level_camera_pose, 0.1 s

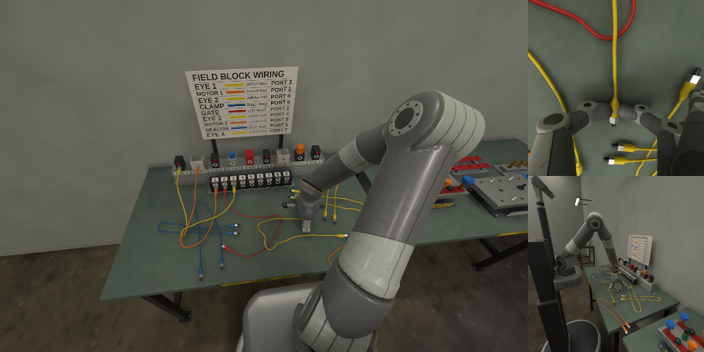R 182 811 487, 6 99 12, 6 -12 99, 6, tips 0 -17 157, 30 119 161, 0 12 159, -30 120 161. Base. Head -8 47. Camera 815, 0 73 68, 100 0 0
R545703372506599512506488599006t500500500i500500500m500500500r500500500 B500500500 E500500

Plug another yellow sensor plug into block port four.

R545703372506599512506487599000t500512494i500492506m500482490r500492506
